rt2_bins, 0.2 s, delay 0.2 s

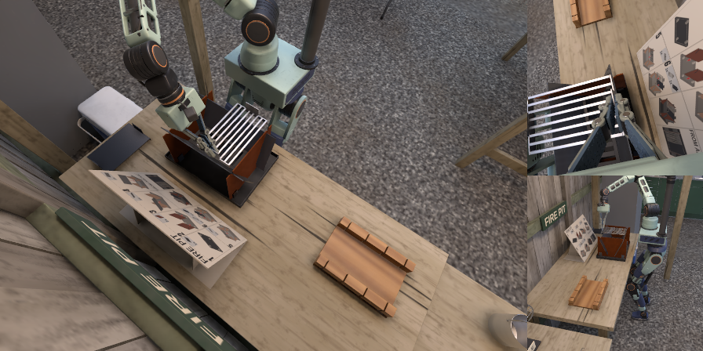R 419 121 253, -6 45 -89, 100 5 -4, 2. Base. Camera 669 452 906, -38 -22 -90, -60 80 6

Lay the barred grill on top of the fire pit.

0 128 128 128 128 130 128 255 128 128 128
